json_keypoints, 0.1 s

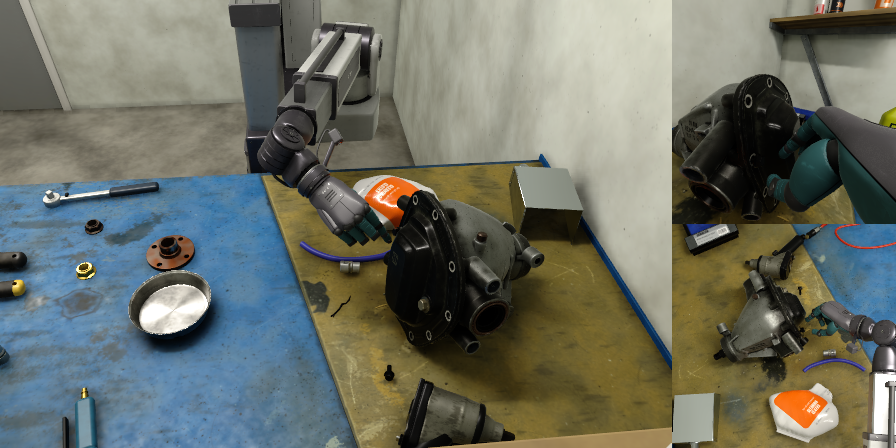R 40 -685 1063, 64 -9 -77, 27 -90 33, 9, tips 15 28 122, 15 67 123, 6 36 87, -9 31 79, -18 32 70. Camera -97 -1334 1703, 6 73 -69, 100 -8 0
{"arm": {"points": [-36.0, -674.8, 1154.4, 36.5, -672.2, 1057.8, 44.4, -698.3, 1067.3], "thumb": [14.9, 27.9, 121.6], "index": [15.2, 67.4, 122.9], "middle": [5.8, 36.3, 86.6], "ring": [-9.1, 31.4, 78.9], "little": [-17.9, 32.0, 70.0]}}

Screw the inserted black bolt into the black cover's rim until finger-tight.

{"arm": {"points": [-41.9, -690.3, 1153.6, 33.5, -672.4, 1060.8, 40.8, -700.0, 1065.9], "thumb": [14.8, 28.0, 121.6], "index": [14.9, 67.9, 122.8], "middle": [5.8, 36.4, 86.8], "ring": [-8.7, 30.9, 77.5], "little": [-17.6, 32.5, 70.7]}}
